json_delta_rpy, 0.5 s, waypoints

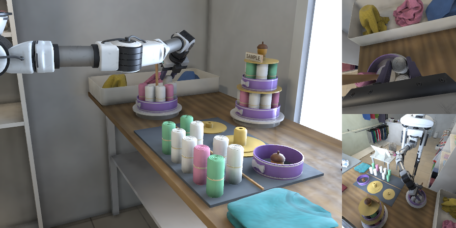R 957 141 155, 16 65 -74, 97 -22 1, 40. Base. Camera 33 -964 449, 62 72 -31, 76 -65 0

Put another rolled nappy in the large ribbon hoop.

{"arm": {"position": {"x": -0.3, "y": -0.1, "z": -22.6}, "rotation": {"roll": -0.1, "pitch": 0.0, "yaw": 0.0}, "grip": 0.50}}
